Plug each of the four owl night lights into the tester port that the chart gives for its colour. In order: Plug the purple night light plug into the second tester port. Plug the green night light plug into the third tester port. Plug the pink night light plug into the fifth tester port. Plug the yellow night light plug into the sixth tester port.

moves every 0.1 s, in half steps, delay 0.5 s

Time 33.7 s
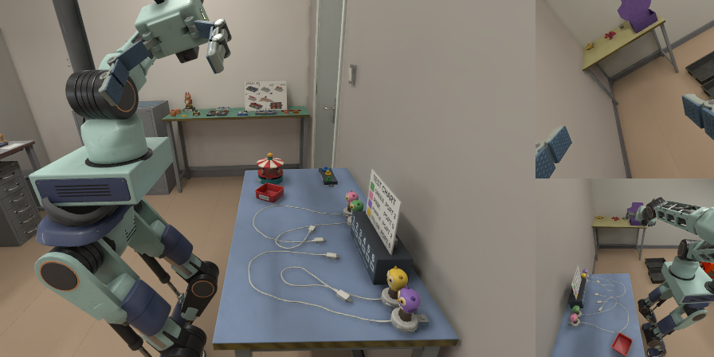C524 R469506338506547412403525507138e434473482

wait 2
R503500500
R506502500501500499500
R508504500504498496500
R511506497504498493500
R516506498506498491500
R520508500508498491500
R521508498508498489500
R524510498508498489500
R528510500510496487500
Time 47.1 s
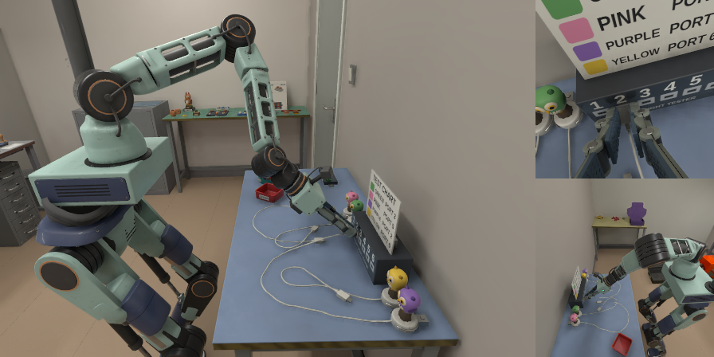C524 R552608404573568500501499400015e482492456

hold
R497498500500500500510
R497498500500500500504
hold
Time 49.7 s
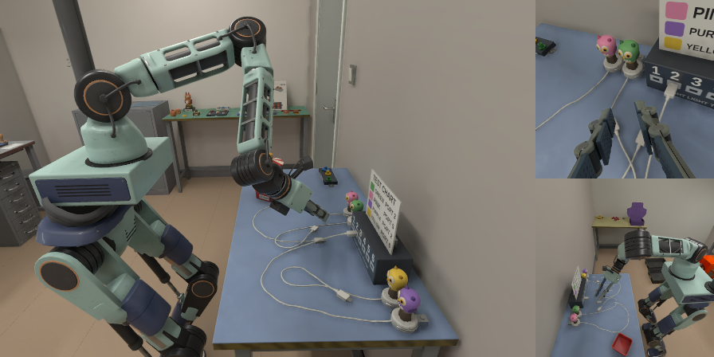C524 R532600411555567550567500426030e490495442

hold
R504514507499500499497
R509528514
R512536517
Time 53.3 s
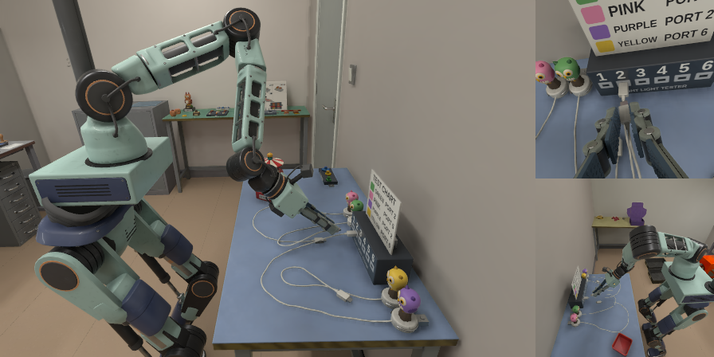C524 R540603400573567513517500401015e485489448

R503502500
hold
hold
R503500500
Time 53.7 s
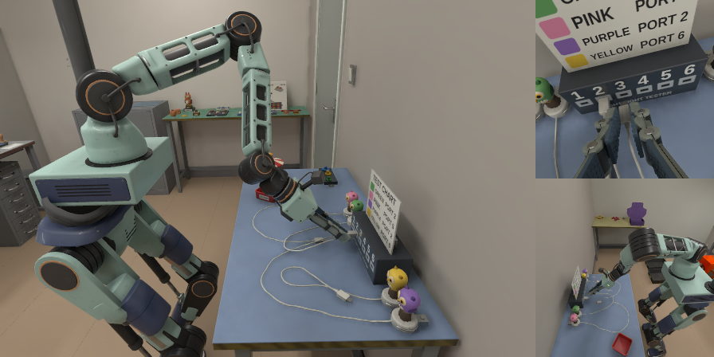C524 R547607396574567503505500400015e486492448

R508502500
R508502500
R508500500
R508500500
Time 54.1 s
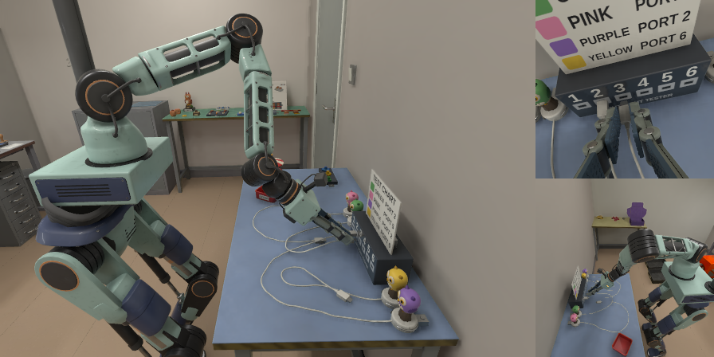C524 R548608396574567503505500400015e486493448

R511500500
R518500501
R523500500
R524500501
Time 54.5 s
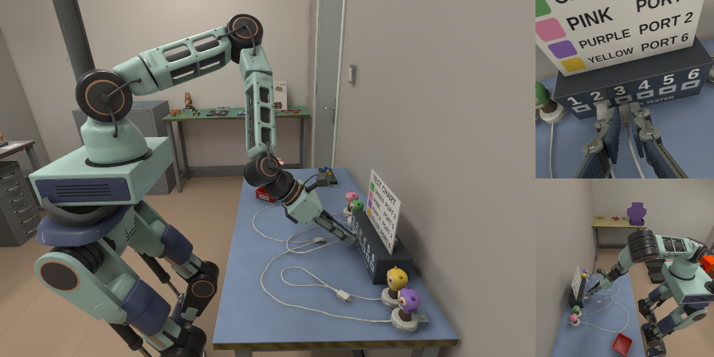C524 R549608396574567503505500400015e487493448

hold
R513498501500500497500
hold
R514498500
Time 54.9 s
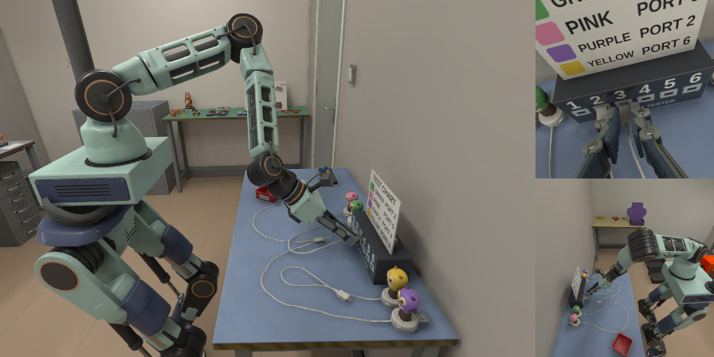C524 R551608396574567503505500400015e487493447

R518498501
R521498501
R514498500
R506498500
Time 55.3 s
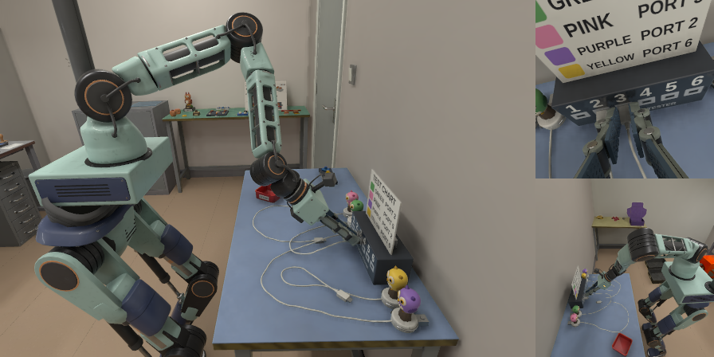C524 R552608396573568503504500400015e487492447

R500498500
R496498501
R496498501
hold
hold
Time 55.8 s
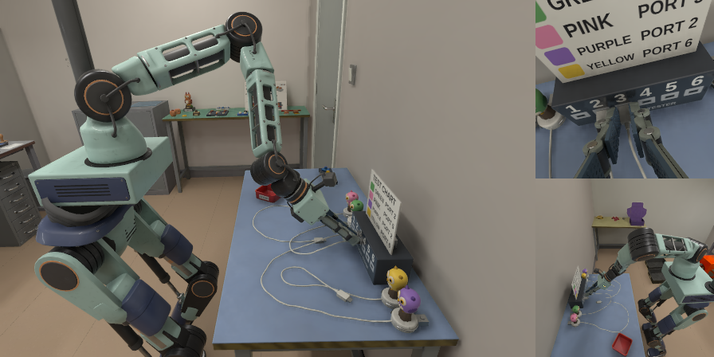C524 R552608396573568503504500400015e487492447

R496498501500500500510
R496498501500500500504
hold
hold
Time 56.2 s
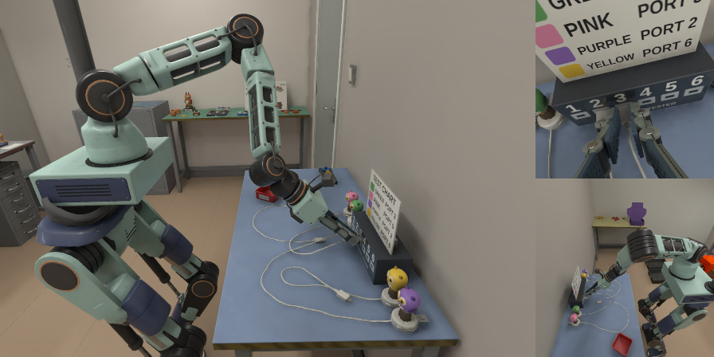C524 R552608396574567503504500400015e487493447

hold
R499500499
hold
hold
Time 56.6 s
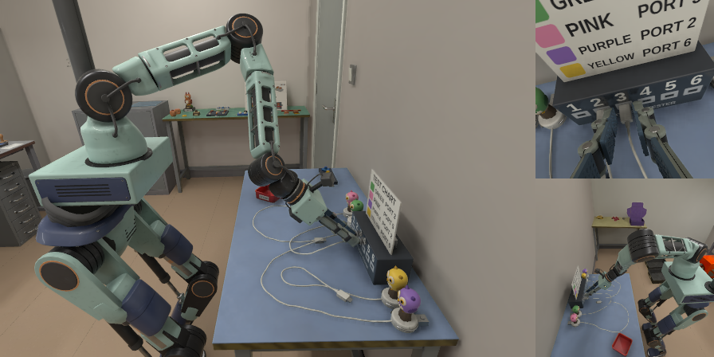C524 R551608396574567503504500400021e487493447

hold
R486482503
R468466510500500500511
R445460522
R428464531
R425480536500498500500
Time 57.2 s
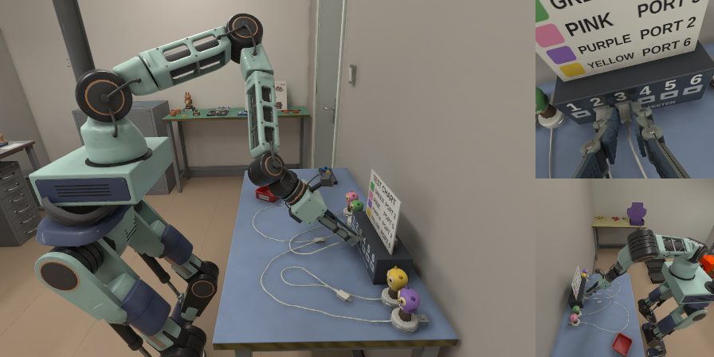C524 R551608396574567503504500400019e487493447

R430498538
R451518530
R472530520
R489524511
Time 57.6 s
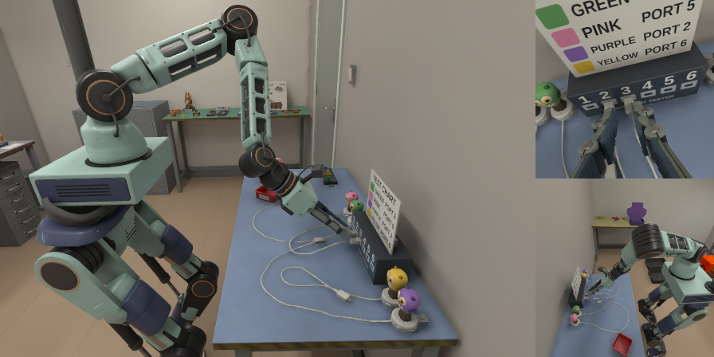C524 R544602398574567503504500400028e483487450

hold
hold
hold
R507508507500500500495
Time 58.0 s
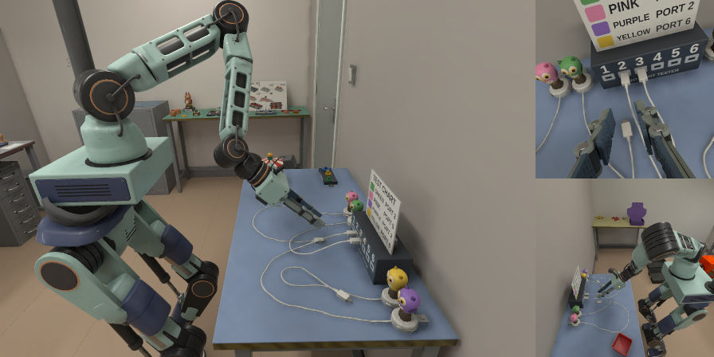C524 R530601406574567503505500400030e477485458

R513516513
R513526513500502500500
R509532508
R504534504
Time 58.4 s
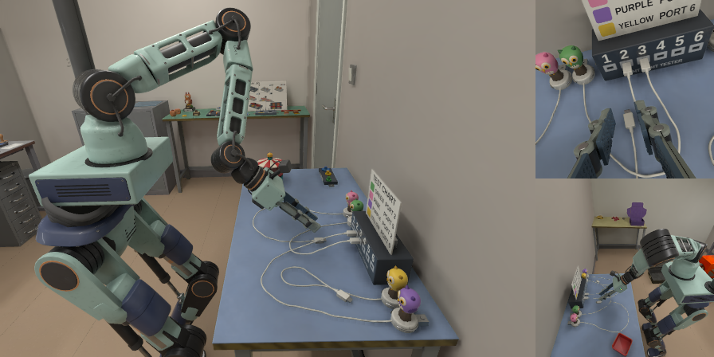C524 R528604407574567504505500400030e478488459

R501528499
R501522493
R500520489
R498516490
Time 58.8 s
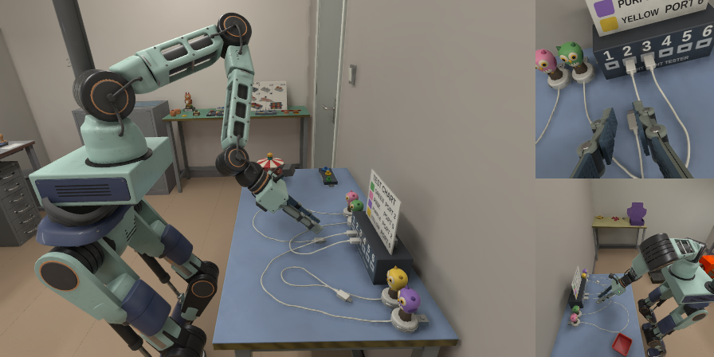C524 R531608410574567503504500400025e478491460

R500512497
R500506500
R500502497
R500500497
